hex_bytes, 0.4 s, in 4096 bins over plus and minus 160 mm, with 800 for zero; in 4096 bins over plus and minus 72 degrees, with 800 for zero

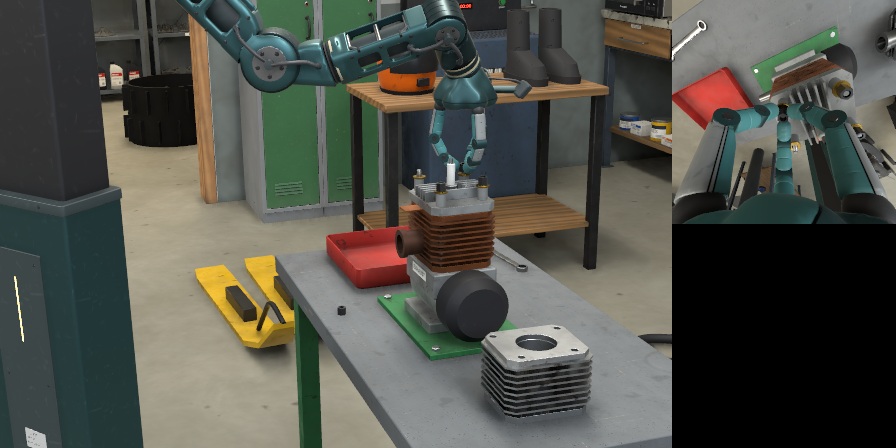R 198 403 1610, 0 100 0, -61 0 -79, 13, tips 0 -16 151, 11 7 152, -13 8 151. Base. Camera 664, -1 30 95, 100 3 0

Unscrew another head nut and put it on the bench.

7FA7FD8038037FCA85FFF8008847C57557A67A08A87A57A0800800800
